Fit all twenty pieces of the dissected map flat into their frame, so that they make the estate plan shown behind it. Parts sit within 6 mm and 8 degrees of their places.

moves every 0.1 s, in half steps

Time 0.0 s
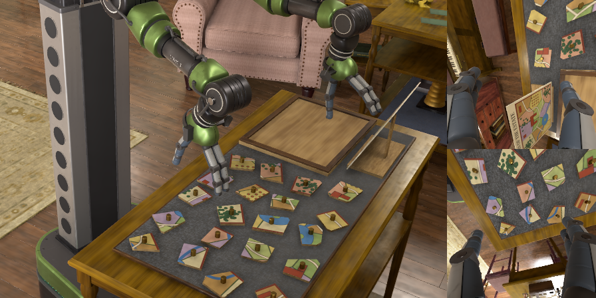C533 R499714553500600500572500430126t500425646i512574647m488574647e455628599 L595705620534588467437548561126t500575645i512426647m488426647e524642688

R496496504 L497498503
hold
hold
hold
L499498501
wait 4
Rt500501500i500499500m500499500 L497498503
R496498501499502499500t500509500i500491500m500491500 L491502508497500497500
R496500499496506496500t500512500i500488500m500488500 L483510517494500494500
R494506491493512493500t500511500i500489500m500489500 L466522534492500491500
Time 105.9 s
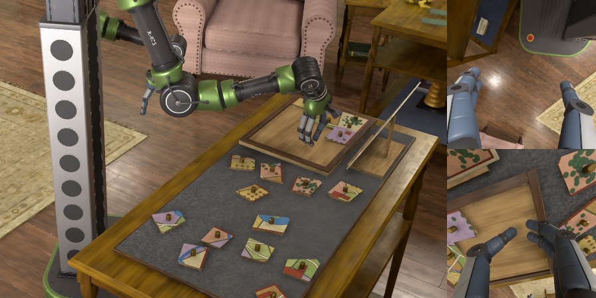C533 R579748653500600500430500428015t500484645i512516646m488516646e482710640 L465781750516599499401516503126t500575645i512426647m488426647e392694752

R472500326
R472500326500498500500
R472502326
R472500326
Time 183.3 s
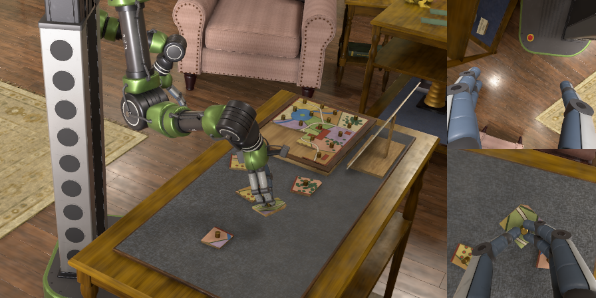C533 R542741573535590475477482404003t500490645i512511647m488510647e462714627 L465781750516599500401516503126t500575645i512426647m488426647e392694752

R515486586455426485500
R516486588455426488500
R516488588453426490500
R517490589453426492500
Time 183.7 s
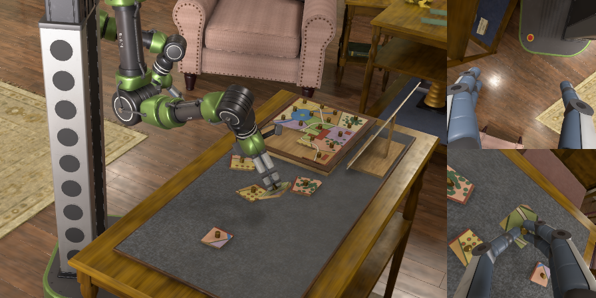C533 R545739587552580471514458410003t500490645i512511647m488510647e455716636 L465781750516599499401516503126t500575645i512426647m488426647e392694752

R519492591452426494500
R519492591452426497500
R519492594452424499500
R519494594452424502500
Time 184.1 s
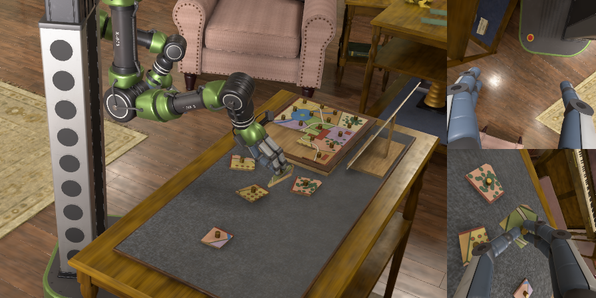C533 R549738601565571475545437437003t500490645i512511647m488509647e448716640 L464781750516599499401516503126t500575645i512426647m488426647e392694752

R520496595450426504500
R520496595450426507500
R522498596450426507500
R522498596450426509500
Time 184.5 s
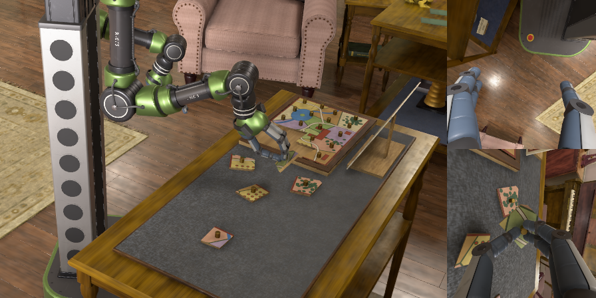C533 R552737617572568484565427479003t500490645i512511647m488509647e445716641 L464781750516599499401516503126t500575645i512426647m488426647e392694752

R522498596452426511500
R522498596452426511500
R523500595452426514500
R522502594453426515500
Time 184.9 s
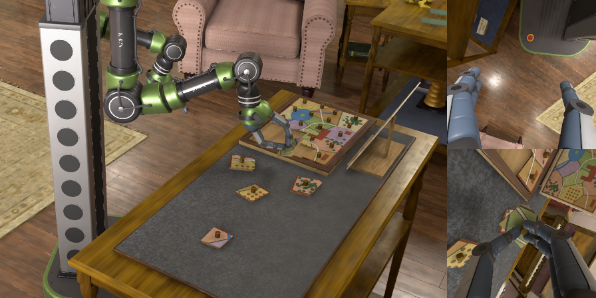C533 R556737632572570495568432527003t500490645i512511647m488509647e446716640 L464781750516599499401516503126t500575645i512426647m488426647e392694752

R523502592453428518500
R522504591455428519500
R523504592456426521500
R523506589459426524500
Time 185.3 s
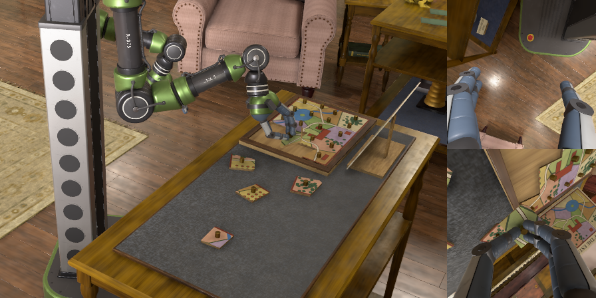C533 R559738647564577504555451568003t500490645i512511647m488510647e453716641 L465781750516599499401516503126t500575645i512426647m488426647e392694752

R522506588459426526500
R522508585460426531500
R522510582463428534500
R522512579464428538500
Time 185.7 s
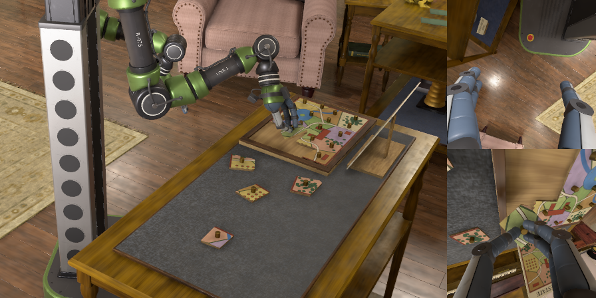C533 R563740661547588509528476593003t500490645i512511647m488510647e463715645 L465781750516599499401516503126t500575645i512426647m488426647e392694752

R522514579466428539500
R522516579470428541500
R522518577471428542500
R522522574476428541500
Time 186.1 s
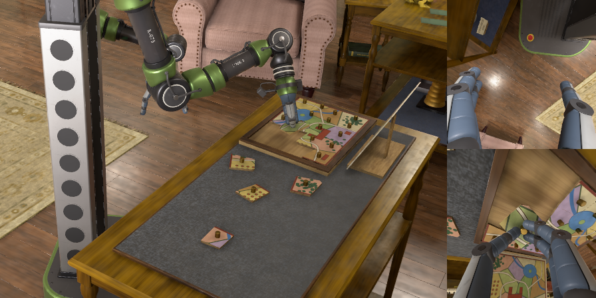C533 R566743674523597506492496600003t500490645i512511647m488510647e475712652 L465781750516599499401516503126t500575645i512426647m488426647e392694752

R518526569478432541500
R515534558484442535500
R511540545488456528500
R507538527494472517500
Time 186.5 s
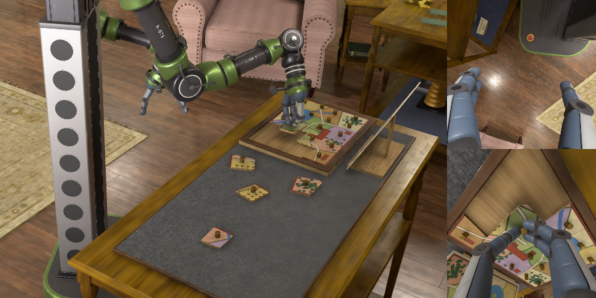C533 R568749683502600501462500593003t500490645i512511647m488510647e484707658 L465781750516599499401516503126t500575645i512426647m488426647e392694752

R501532513
R499520504
hold
hold
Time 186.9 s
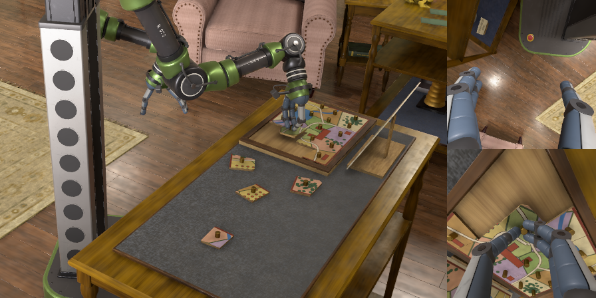C533 R568753684500600500459500591003t500490645i512511647m488510647e485707659 L465781750516599499401516503126t500575645i512426647m488426647e392694752

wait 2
R499500499
R500504497
R500510497
R500514497
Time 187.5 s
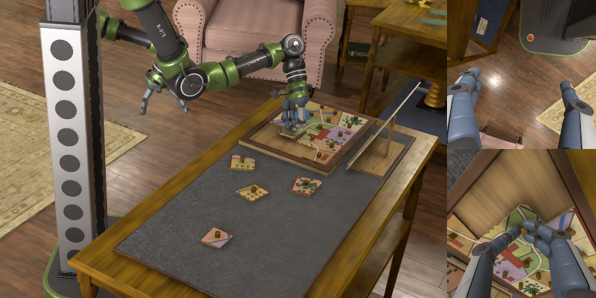C533 R568753684500600500459500591003t500490645i512511647m488510647e485707659 L465781750516599499401516503126t500575645i512426647m488426647e392694752

R503514500
R507514501
R507510501
R504508501
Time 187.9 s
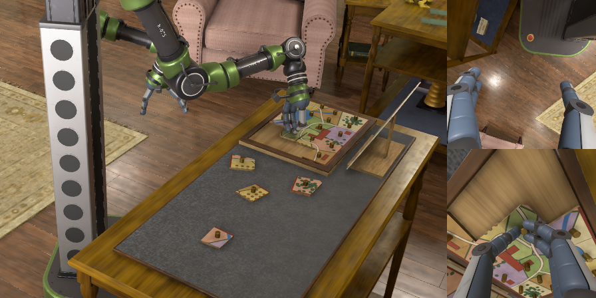C533 R569756684500600500459500591003t500490645i512511647m488510647e486706659 L465781750516599499401516503126t500575645i512426647m488426647e392694752

R500506500t500500499i500500499m500500499
Rt500496500i500503500m500504500
Rt500494500i500505500m500506500
Rt500494501m500506501
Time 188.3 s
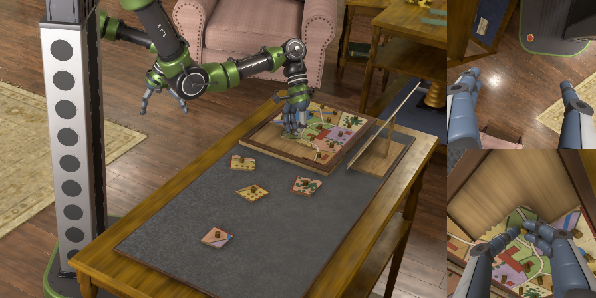C533 R569757684500600500459500591009t500487645i512513646m488512646e486706660 L465781750516599499401516503126t500575645i512426647m488426647e392694752

hold
R499496499t500498500
R499482499
R497466497499502499500
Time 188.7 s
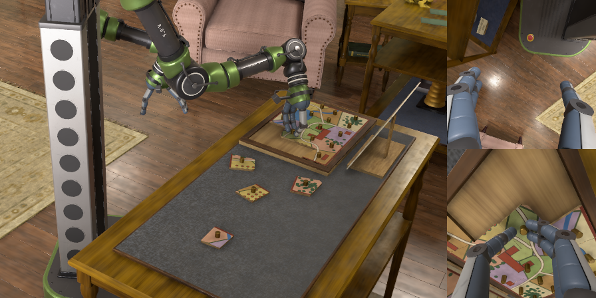C533 R569756684500600500459500591015t500483645i512515646m488516647e486706660 L465781750516599499401516503126t500575645i512426647m488426647e392694752

R492454486499504499500
R483452469500508500500
R470460435500516500500
R454472402500524500500
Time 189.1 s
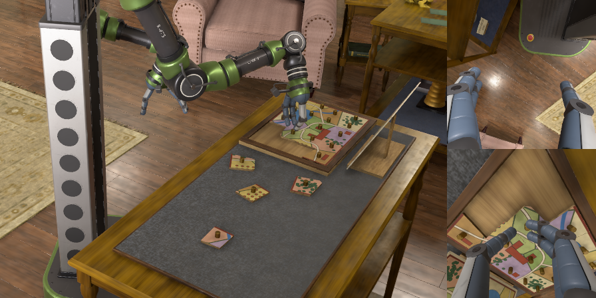C533 R568749680501600500462500593016t500483645i512516646m488516647e484707658 L465781750516599499401516503126t500575645i512426647m488426647e392694752

R441486371500532500500
R431494352500538497500
R428498344500540494500
R425500341500540492500
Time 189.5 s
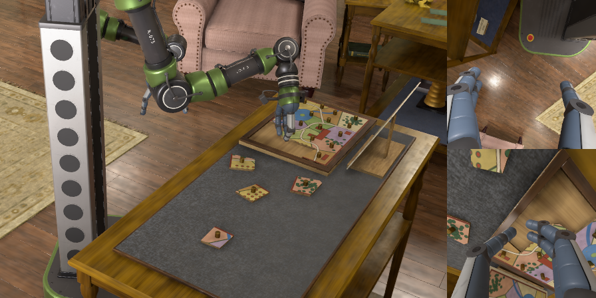C533 R558748658502600500480500598016t500483645i512516646m488516647e474712648 L465781750516599499401516503126t500575645i512426647m488426647e392694752

R425500341500540494500
R425502341499540496500
R427506342499540501500
R428514344499540504500
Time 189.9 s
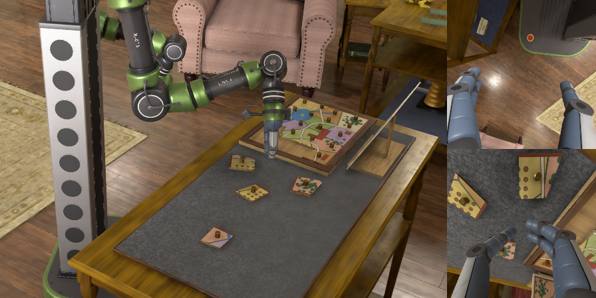C533 R547748633505600500502500600016t500483645i512516646m488516647e462715641 L465781750516599499401516503126t500575645i512426647m488426647e392694752

R434522355499538507500
R442528372500534508500
R457528405500524508500
R472524440500516506500
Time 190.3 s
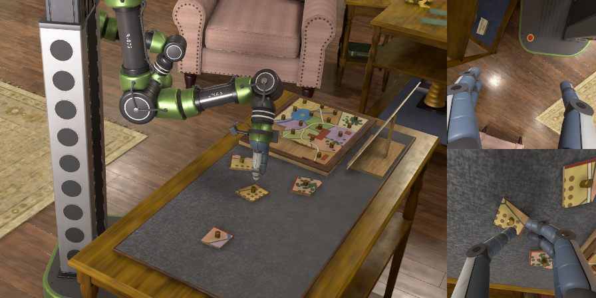C533 R537752611501600500521500598016t500483645i512516646m488516647e457716639 L464781750516599499401516503126t500575645i512426647m488426647e392694752

R486514469
hold
hold
hold
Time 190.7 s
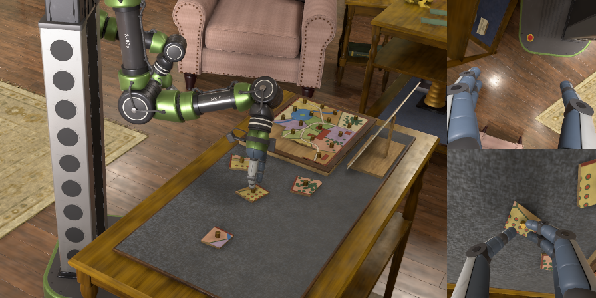C533 R536754607500600500525500597016t500483645i512516646m488516647e457716639 L465781750516599499401516503126t500575645i512426647m488426647e392694752

hold
hold
hold
R501500501
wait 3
R497514500
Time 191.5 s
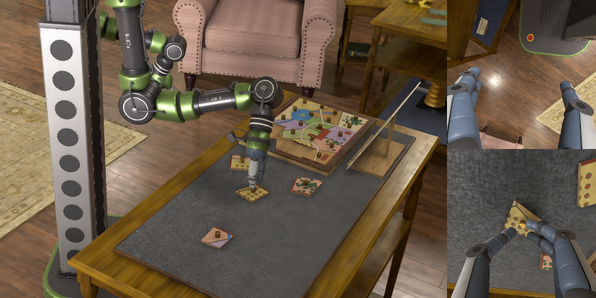C533 R536754608500600500525500597016t500483645i512516646m488516647e457716639 L465781750516599499401516503126t500575645i512426647m488426647e392694752

R497528500t500504500i500497500m500495499
R497534500t500505500i500496500m500494499
R500528500i500496500m500494500
R499518501t500505500i500496500m500495500
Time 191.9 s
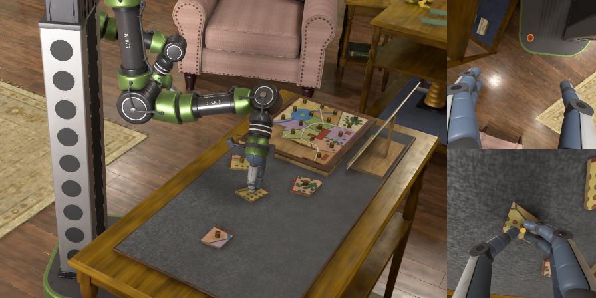C533 R536759607500600500525500597007t500488645i512512646m488510647e456716639 L465781750516599499401516503126t500575645i512426647m488426647e392694752

Rt500505500i500496500m500496500
Rt500502500i500496500m500495500
Ri500499499m500499499
Rt500502499m500499499
R500498500
R500480500i500499500
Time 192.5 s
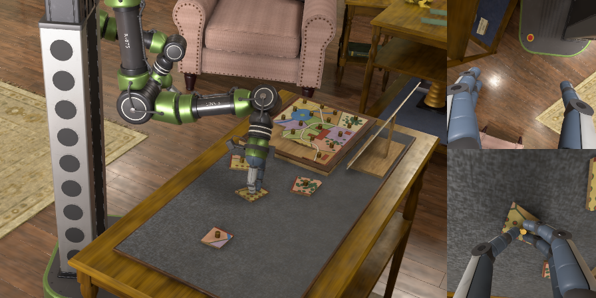C533 R536759608500600500525500597003t500489646i512511646m488508646e456716639 L465781750516599499401516503126t500575645i512426647m488426647e392694752

R500458500
R500438503497504494500
R501430507496510487500
R507434516493522473500
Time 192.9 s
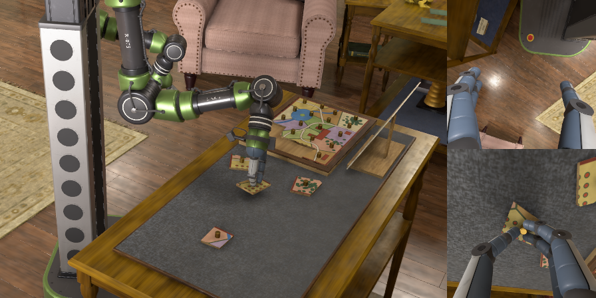C533 R536752608502600499526501596004t500489646i512511647m488509646e456716639 L465781750516599499401516503126t500575645i512426647m488426647e392694752

R510444524491534459500
R512458533494546448500
R515466538499552439500
R519472540506556435500
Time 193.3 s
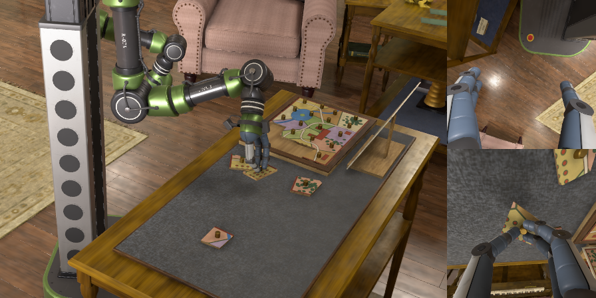C533 R539744612527596492546495589004t500489646i512511647m488509646e450716640 L465781750516599499401516503126t500575645i512426647m488426647e392694752

R521476541515558435500
R524480544525558439500
R525482546533558442500
R528486548542558448500
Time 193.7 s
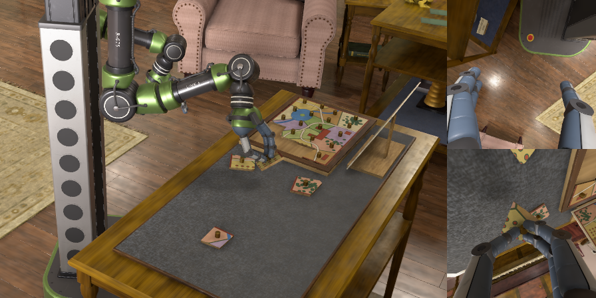C533 R543740619555583488565467568004t500489646i512511647m488509646e443716640 L464781750516599499401516503126t500575645i512426647m488426647e392694752

R528488548550558454500
R531490548557556461500
R532492550561554468500
R533494551567554477500
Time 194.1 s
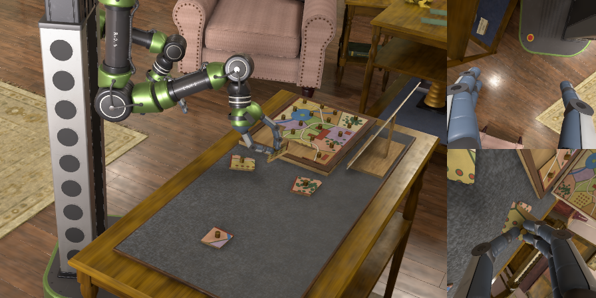C533 R548738627570571491570436532004t500489646i512511647m488509646e440716640 L464781750516599499401516503126t500575645i512426647m488426647e392694752

R533496551569552482500
R533498551572552491500
R535498553571552498500
R536500551571552506500
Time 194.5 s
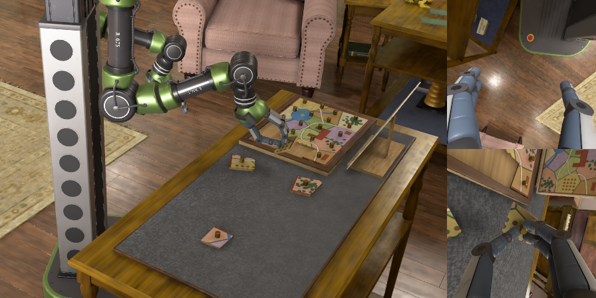C533 R554738636573568497567428485004t500489646i512511647m488509646e444716640 L464781750516599499401516503126t500575645i512426647m488426647e392694752

R536502551568554515500
R536504551565554523500
R536506551562556532500
R535508550555556539500
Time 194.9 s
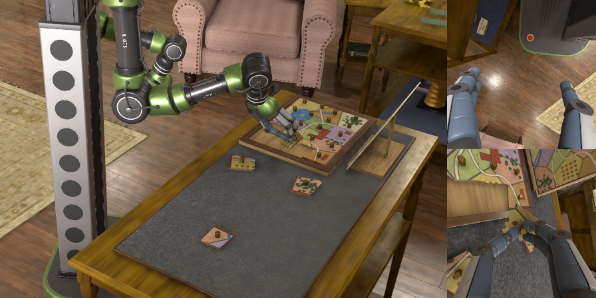C533 R560739644565576502562448442004t500489646i512511647m488509646e454716640 L464781750516599499401516503126t500575645i512426647m488426647e392694752

R533510548549558544500
R533512546540560550500
R533516546533560554500
R533518546528562557500
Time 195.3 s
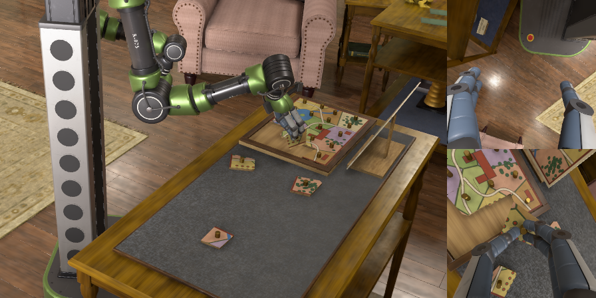C533 R565741652544590504548480414004t500489646i512511647m488509646e467714639 L465781750516599499401516503126t500575645i512426647m488426647e392694752

R533518546522564557500
R532522544515566555500
R531528543508564551500
R525538537502554542500
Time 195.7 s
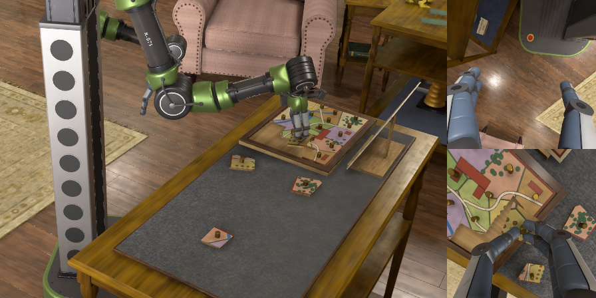C533 R570745659515599502517500402004t500489646i512511647m488509646e481711640 L465781750516599499401516503126t500575645i512426647m488426647e392694752

R518542530500542534500
R510540518498526521500
R503532509
hold
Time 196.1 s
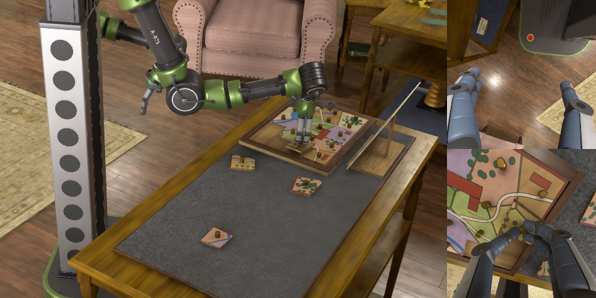C533 R572752663500600500499500400004t500489646i512511647m488509646e486708641 L465781750516599499401516503126t500575645i512426647m488426647e392694752

hold
hold
Ri500497499
hold
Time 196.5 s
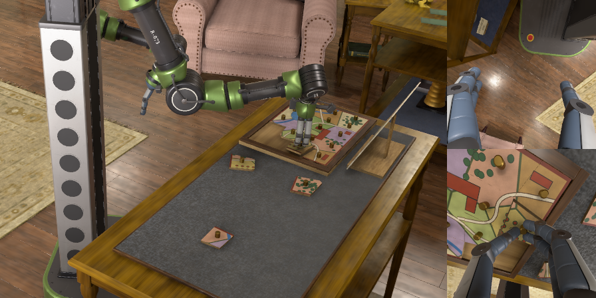C533 R572753663500600500498500400003t500489646i512511647m488509646e486708641 L465781750516599499401516503126t500575645i512426647m488426647e392694752

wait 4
R497498500
hold
hold
R499502499500502500500
R500506500
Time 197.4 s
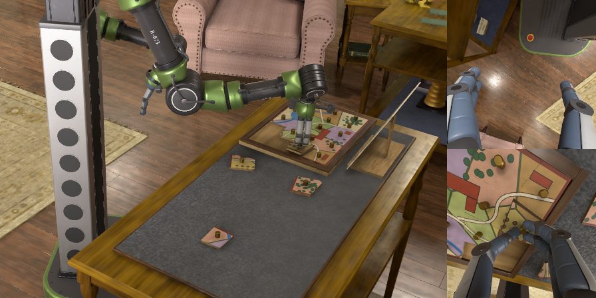C533 R572753663500600500498500400003t500489646i512511647m488509646e486708641 L465781750516599499401516503126t500575645i512426647m488426647e392694752

R500510500
R500514500
R500514500
R503512500
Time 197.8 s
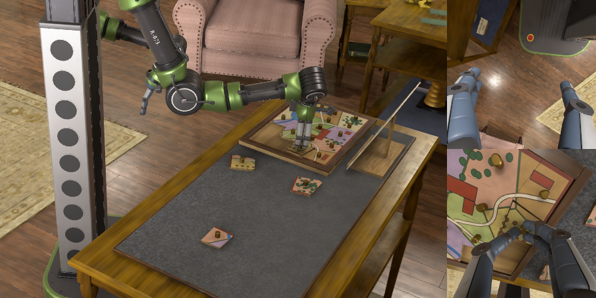C533 R572755663500600500498500400003t500489646i512511647m488509646e486708641 L465781750516599499401516503126t500575645i512426647m488426647e392694752

R503510500
R503508500i500499499m500499500
Rt500501500m500499500
R497504500t500499500i500501500m500501500
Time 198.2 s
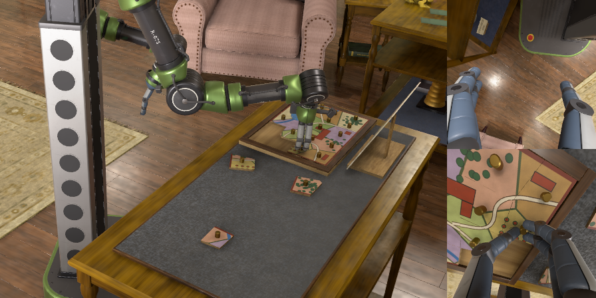C533 R573756663500600500498500400003t500489646i512511646m488509647e487708641 L465781750516599499401516503126t500575645i512426647m488426647e392694752

Rt500498500i500503501m500502500
Rt500496500i500504501m500504500
Rt500495500i500505500m500505500
Rt500494500m500505500
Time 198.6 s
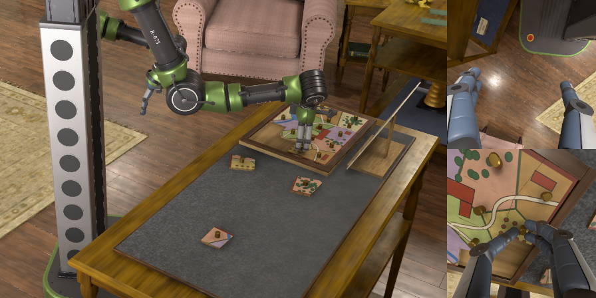C533 R573757663500600500498500400010t500486646i512514647m488512647e486708641 L465781750516599499401516503126t500575645i512426647m488426647e392694752

hold
R499496499i500501500
R499482499t500498500i500499500
R497466497500502500500t500499500i500499500
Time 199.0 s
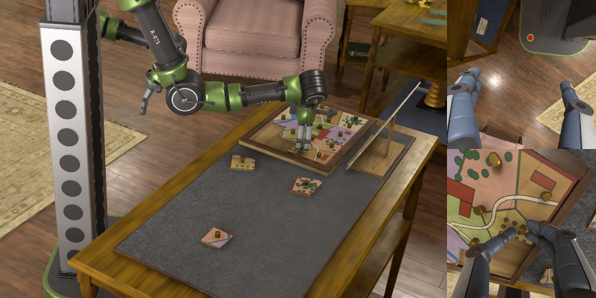C533 R572756663500600500498500400017t500482645i512516647m488515647e486708641 L465781750516599499401516503126t500575645i512426647m488426647e392694752

R492454489500508500500t500501500
R482450473501516499500
R465460442500532500500
R447470412500548500500t500501500
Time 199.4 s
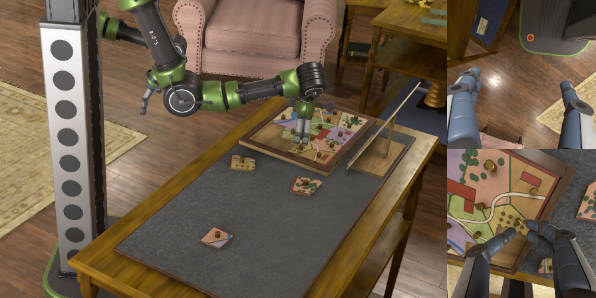C533 R571749659500600501490501401016t500483645i512516646m488515647e484709640 L465781750516599499401516503126t500575645i512426647m488426647e392694752

R431486383500562500500
R421494368500572500500
R415500359500576500500
R414500358499578501500
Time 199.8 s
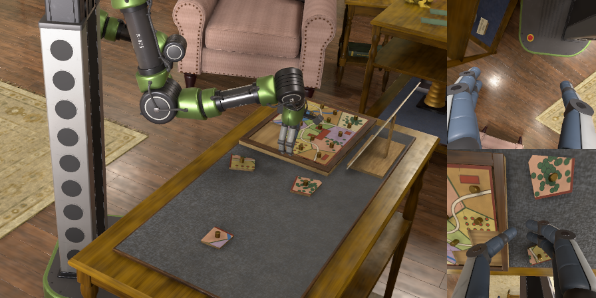C533 R559748639500600501455501411015t500483645i512515646m488515647e469714637 L465781750516599499401516503126t500575645i512426647m488426647e392694752

R414502358499580501500
R414502358497580500500
R415502356497580500500
R414502355497578500500
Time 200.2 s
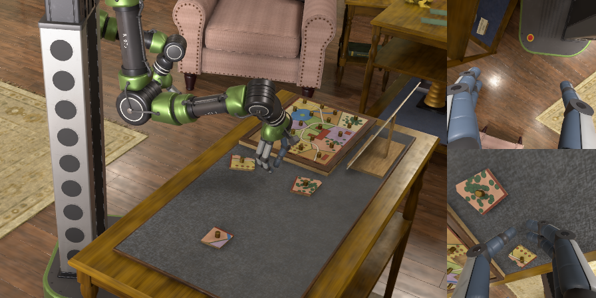C533 R546748616500600501421501438015t500483645i512516646m488515647e456716637 L465781750516599499401516503126t500575645i512426647m488426647e392694752

R414502355499578501500
R414504355499578501500
R415504356499580501500
R417504355497580500500
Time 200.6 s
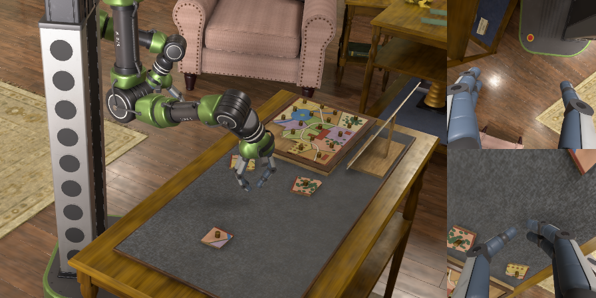C533 R533749593500600501403501477015t500483645i512516646m488515647e450716639 L464781750516599499401516503126t500575645i512426647m488426647e392694752

R415506356497580500500
R415510356497578503500
R421518368499572501500
R432522382499564501500
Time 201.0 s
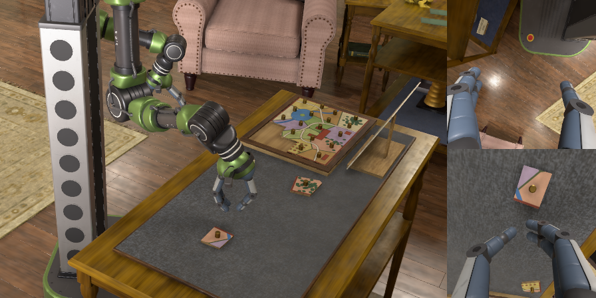C533 R520750570501600501402500520015t500483645i512515646m488515647e450716639 L464781750516599499401516503126t500575645i512426647m488426647e392694752

R450524415499546501500
R468520444497530503500
R483514472
hold
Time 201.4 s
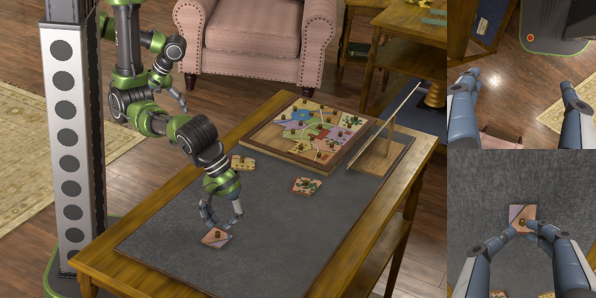C533 R513753559500600500409500541015t500483645i512515646m488515647e451716637 L464781750516599499401516503126t500575645i512426647m488426647e392694752

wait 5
R501498501
hold
R501500501
R501500501
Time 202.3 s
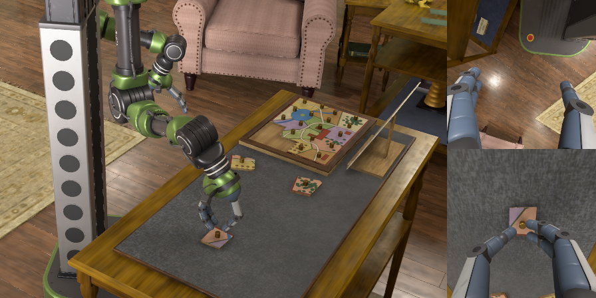C533 R513754558500600500409500541015t500483645i512515646m488515647e451716637 L464781750516599499401516503126t500575645i512426647m488426647e392694752

hold
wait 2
R499514501
R499526501t500504500i500496500m500496500
R499532501501500499500t500505500i500495500m500495500
